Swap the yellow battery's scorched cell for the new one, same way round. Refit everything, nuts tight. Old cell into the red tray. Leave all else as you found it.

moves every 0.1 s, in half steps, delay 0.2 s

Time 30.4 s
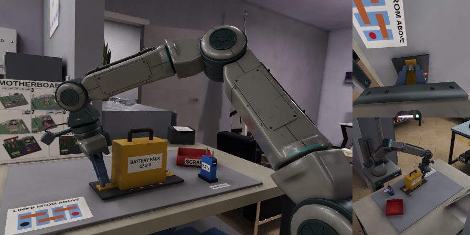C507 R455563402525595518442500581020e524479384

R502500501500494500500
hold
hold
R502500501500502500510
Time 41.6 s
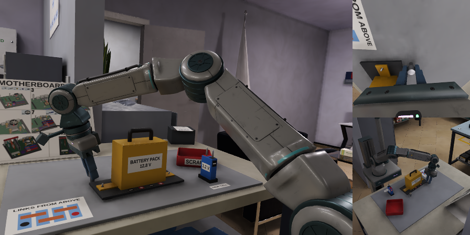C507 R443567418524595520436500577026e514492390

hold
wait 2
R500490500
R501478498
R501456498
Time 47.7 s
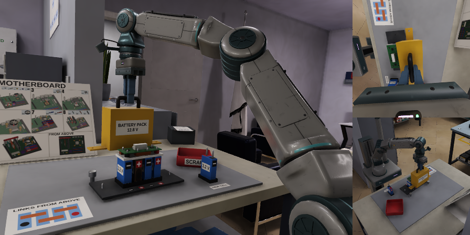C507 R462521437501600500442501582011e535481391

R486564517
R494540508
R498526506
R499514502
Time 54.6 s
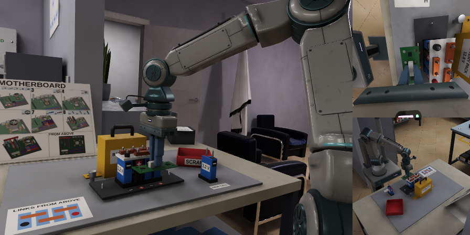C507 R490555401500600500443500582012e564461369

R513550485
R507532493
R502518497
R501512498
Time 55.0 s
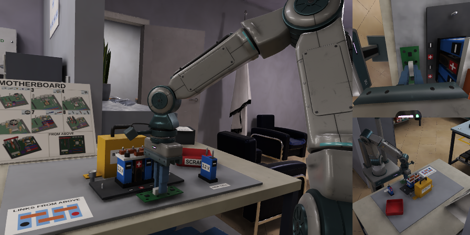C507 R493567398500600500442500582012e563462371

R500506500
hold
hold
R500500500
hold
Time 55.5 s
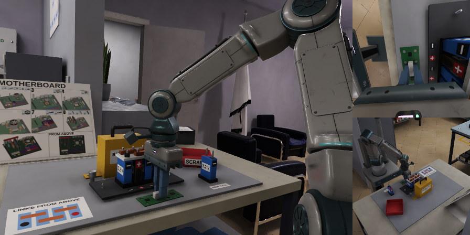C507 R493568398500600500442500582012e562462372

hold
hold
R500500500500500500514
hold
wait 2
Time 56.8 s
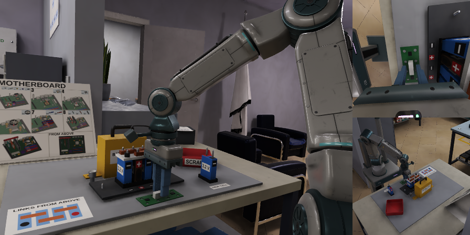C507 R493564398500600500442500582026e563461370

R486414517
R480406523
R473408530
R460430545
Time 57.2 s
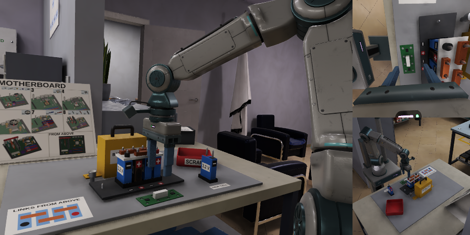C507 R489546402500600500442500582066e564459364

R448456559
R447478561
R455486552
R470490533e479526542
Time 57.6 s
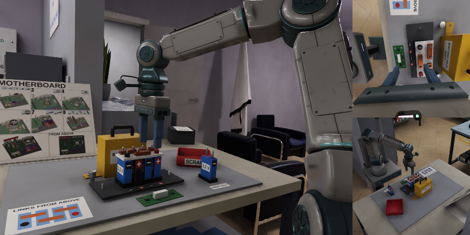C507 R481538412500600499442501582066e559464374

R481494521e488516528
R492498512e496508514
Re498502503
hold
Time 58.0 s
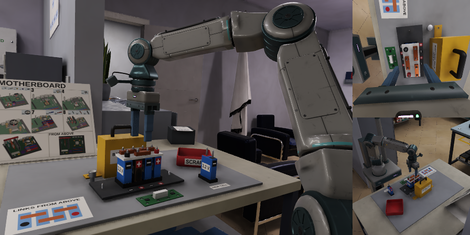C507 R476536417500600500442500582066e555467380

hold
R500500500
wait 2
R500508500
R500516500
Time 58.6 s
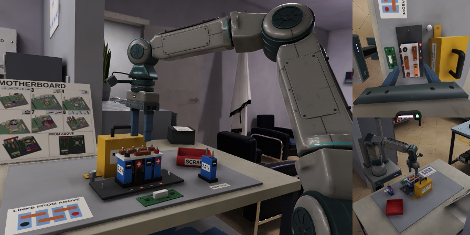C507 R476536417500600500442500582066e555467380

R500530500
R500538500
R500544500
R500542500
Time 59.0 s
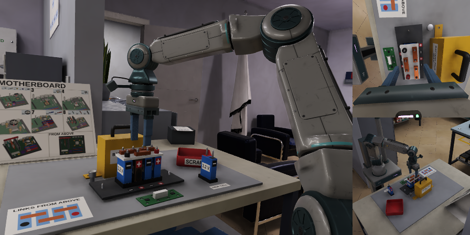C507 R476542417500600500443500582066e555468381

R500534500
R501524498
R500512500
hold
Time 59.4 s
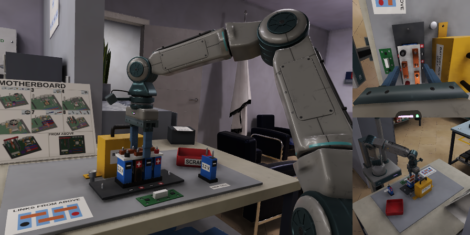C507 R476549417500600500442500582066e555470383

R500500500
R500500500500500500493
hold
R500500500500500500493
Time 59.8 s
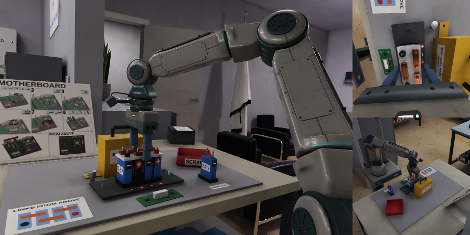C507 R476550417500600500442500582059e555470383

hold
R500500500500500500493
hold
hold
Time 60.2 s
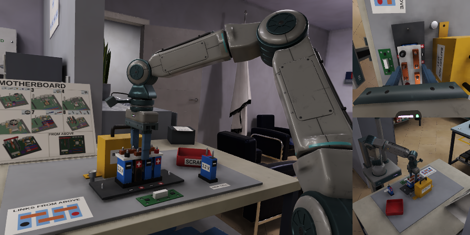C507 R476550417500600500442500582053e555470383

hold
R500492500
R501484498
R501476498
R500472500
R500472500
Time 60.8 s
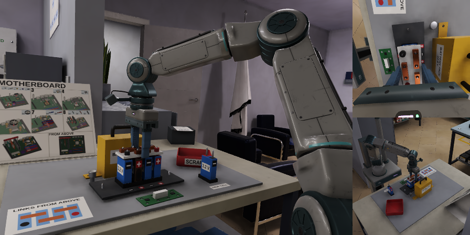C507 R476547417500600500442500582053e555469382

R498472499
R486474493
R467476485
R445486475
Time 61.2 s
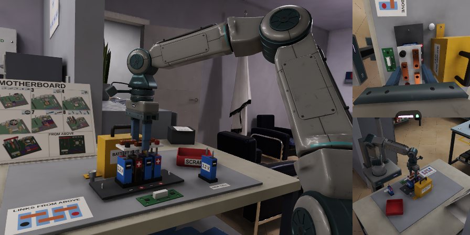C507 R475541417500600500443500582053e554468381

R427492468
R419498462
R419502462e441524516
R422510462
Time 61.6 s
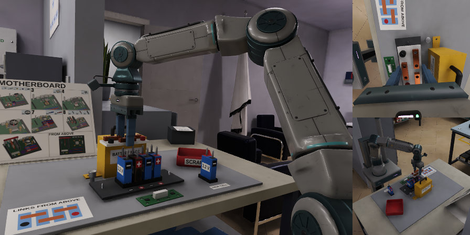C507 R462540410501600500442501582053e545471383

R422520465
R429536466
R438552470
R446562476501498503500
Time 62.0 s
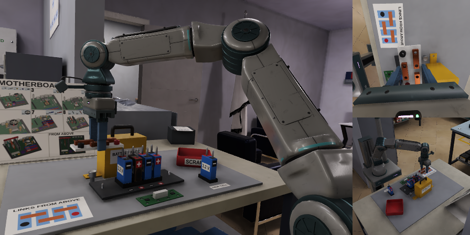C507 R446544403501600500442501582053e532476385

R448566477
R448568477
R447566474
R452560478e451542508
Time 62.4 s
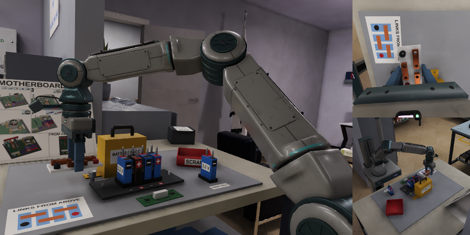C507 R435558398500600500442500581053e521483387

R458552479
R472538488
R483524493
R495516497
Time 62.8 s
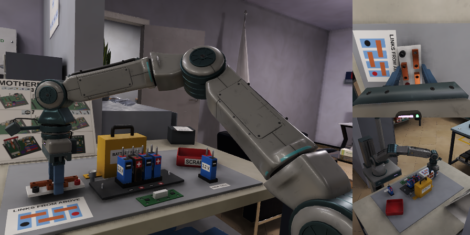C507 R426569394500600500442500581053e513491388

R498510499
hold
R500504500
hold
hold
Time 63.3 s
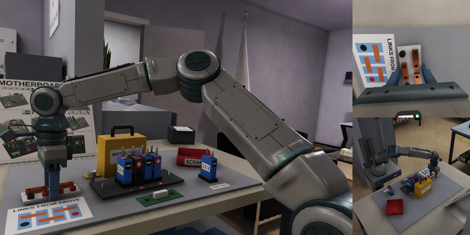C507 R425571393500600500442500581053e511492388

R500500500
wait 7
R500500500500500500513
hold
hold
hold
hold
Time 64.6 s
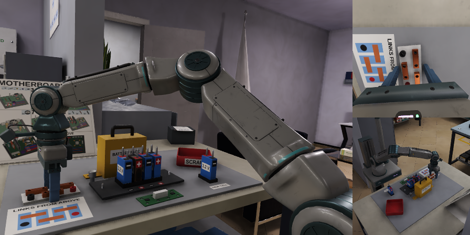C507 R425571393500600500442500581066e511492388

hold
R500494500
R502484501
R513466506
R528450512500500500497
R552440523
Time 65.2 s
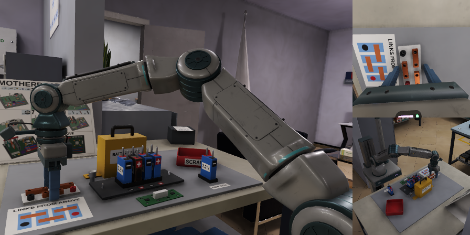C507 R427566394500600500442500581066e512490387

R571438531
R584438537
R588438538e580454496
R588438538e579458493
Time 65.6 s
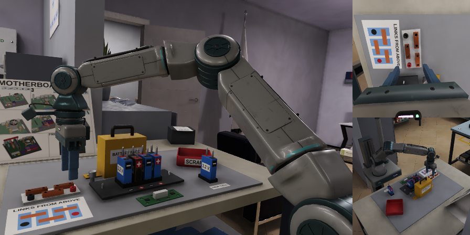C507 R439555399500600500442500581063e525481387

R587440539e577462486
R589450540e573464481
R589462540e571468480
R582476536e562476484
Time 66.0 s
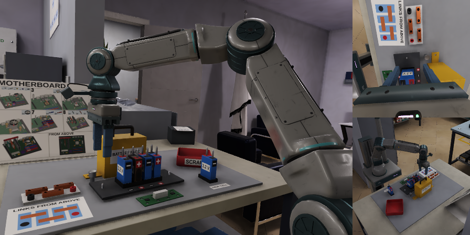C507 R457543408499600500442500581063e542473384

R569490530
R549498521
R529500515
R513500506
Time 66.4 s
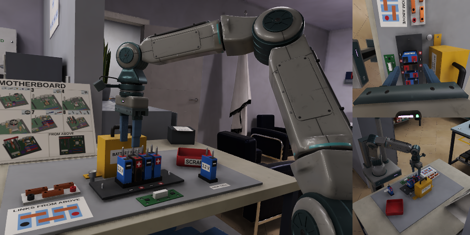C507 R471540414499600500442500581063e552469381

hold
hold
R500500500500502500500
hold
hold
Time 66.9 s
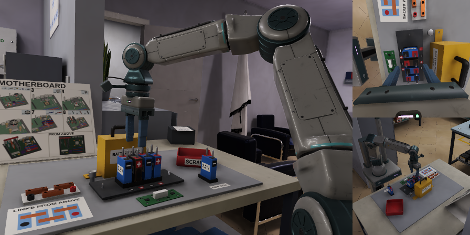C507 R473540415500600500442500581063e553468381

hold
R500508500
R500518500
R499532502
R499542502
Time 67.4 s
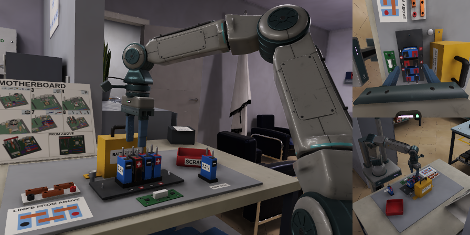C507 R473541415500600500442500582063e553468381

R500548500
R500546500
R500536500
R502526501500502500500
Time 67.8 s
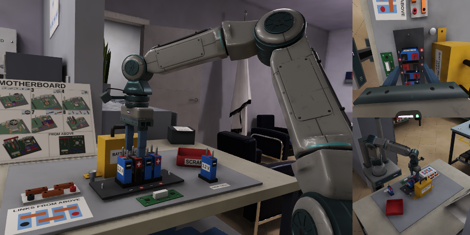C507 R473551415500600500442500582063e552470383

R503514499
hold
hold
R499498502500500500493
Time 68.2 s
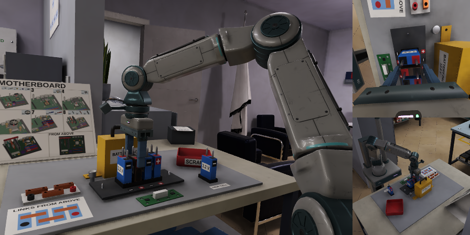C507 R473554415500600499443500582063e552471384

hold
R500500500500500500493
hold
R500502500500500500493
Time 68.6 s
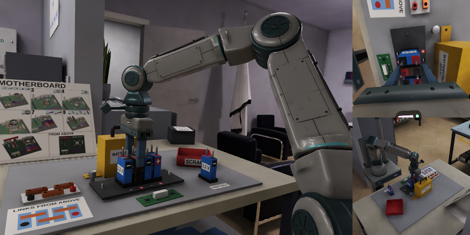C507 R473554415500600499443501582050e552471384

hold
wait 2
R500494500
R500484500
R500474500
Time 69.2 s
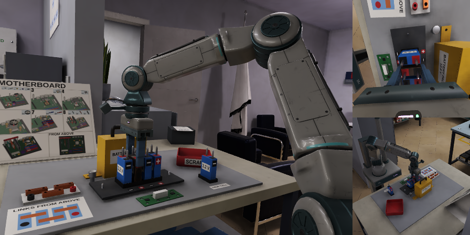C507 R473554415500600499443500582050e552471384

R500464500
R500446500e506490487
R500426500e506488484
R500408500e505486479
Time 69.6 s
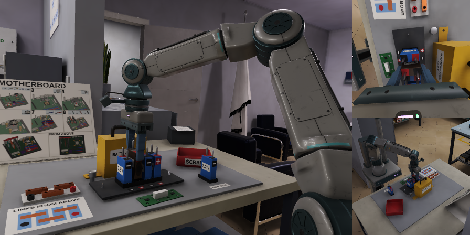C507 R473547415500600499443500582050e553469382

R502402501500502500500e501486477
R513420513500514500500
R528452531500526500500
R536478543500536500500
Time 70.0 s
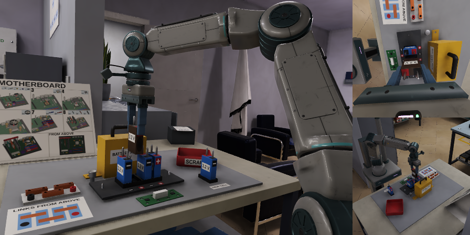C507 R474528416500600500446500584050e553467378

R538490545501538498500
R536498543501540498500
R536500543500540500500
R538502545500540500500
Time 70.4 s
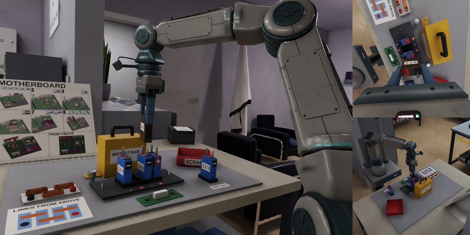C507 R481526425500600500470500595050e555466377

R539504546500538500500
R538506545500538500500
R538508545500540500500
R539512543500540500500
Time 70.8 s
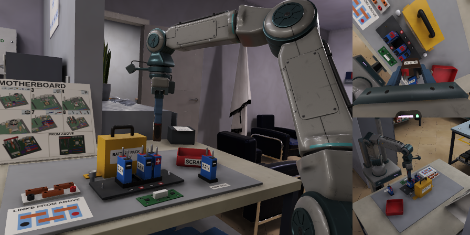C507 R489526434500600500497500600050e557466378

R537514542500538500500
R536514543502538501500e510510517
R538516545503540499500e512510518
R539518546501540498500e508510517
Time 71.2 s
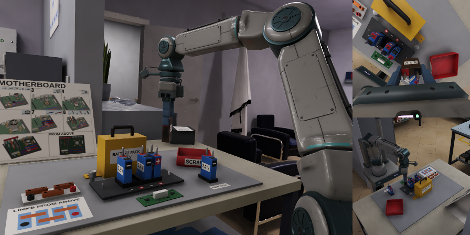C507 R496529443500600500525500597050e559468380

R538520545500538500500
R536520543500538500500
R536520543500540500500
R537520542500540500500
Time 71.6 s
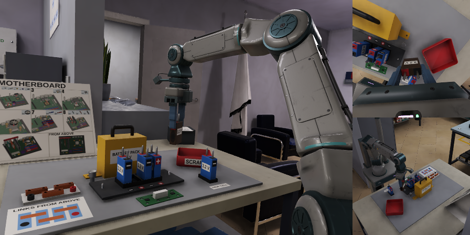C507 R504534452500600500551500586050e560470384

R538520545500538500500
R538520545500538500500
R538520545500540500500
R536520543500540500500
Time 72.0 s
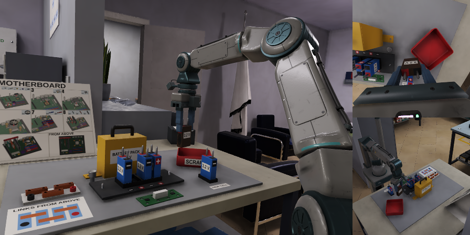C507 R513539462500600499575500566050e561473388

R539518543503538499500
R537520542503538499500
R535518541500536500500
R525514531500528500500
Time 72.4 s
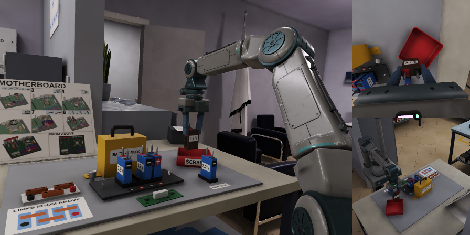C507 R519542470500600500589500546050e561476392

R517508521500518500500
R507502507
hold
R502500501500500500500
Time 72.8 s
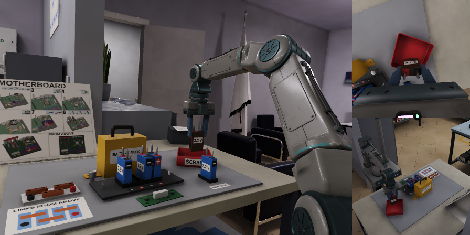C507 R523544475500600500595500532050e561479395

hold
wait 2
R498508499
R498518499
R498536499e510506507
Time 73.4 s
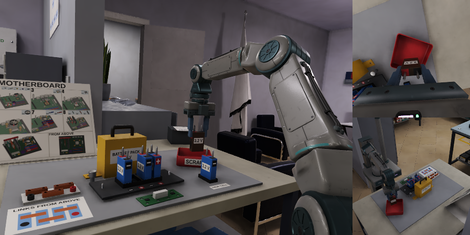C507 R523545475500600500595500532050e561479395

R500546500
R501542498
R498528499
R498516499
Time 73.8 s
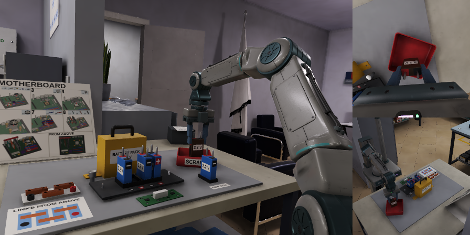C507 R523554475500600500595500532050e563481397

R500512500
hold
hold
R500502500500500500514
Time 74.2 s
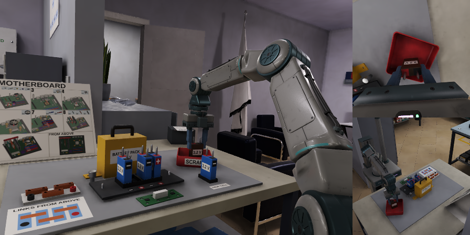C507 R523556475500600500595500533050e563481397

hold
hold
hold
hold
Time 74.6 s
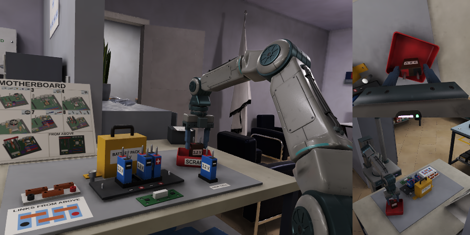C507 R523556475500600500595500533064e563481397

hold
R500490500
R499478497500502500500
R501468488500510500500
R502464479500520500500
R506468470500528500500
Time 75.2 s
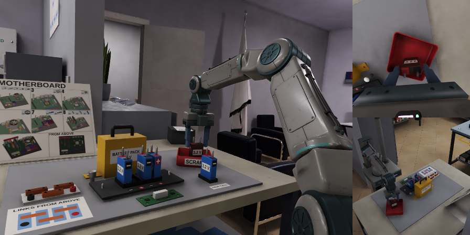C507 R523553474500600500595500530064e562480396

R507478464500534500500
R507486461500538500500
R505490460500538500500
R507490461500538500500
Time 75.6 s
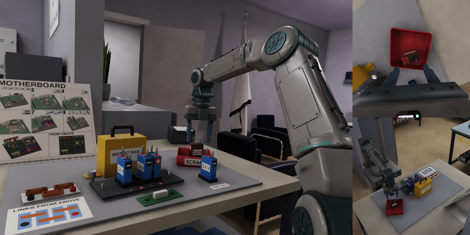C507 R524547466500600500600500504064e563473389

R507490461498538499500
R507492461500536500500
R504492462499536502500
R505492460500538500500
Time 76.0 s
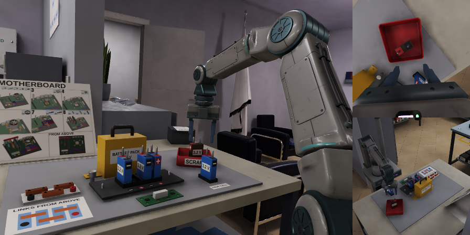C507 R525546459500600500598500481064e562468381

R507492461500538500500
R505494460500538500500
R505492460499536502500
R507494461498536499500
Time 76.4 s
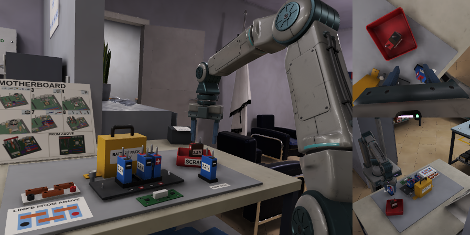C507 R527544451500600500590500455064e561463373

R507494461498538499500
R505494460500538500500
R505496460500538500500
R507498461500536500500
